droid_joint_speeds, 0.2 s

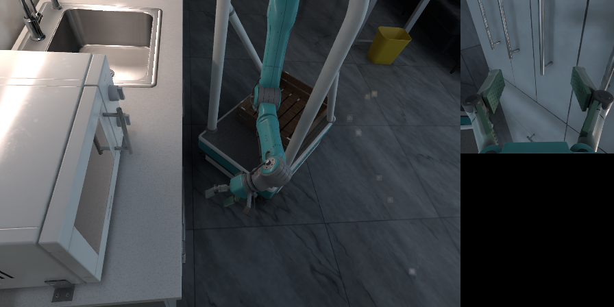R joints -37 19 87 -45 -96 -17, 874 232 759, 50 -50 -70, 50 -50 71, 81. Camera 1255 478 1629, -51 -31 -80, -63 77 11

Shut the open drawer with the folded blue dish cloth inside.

done
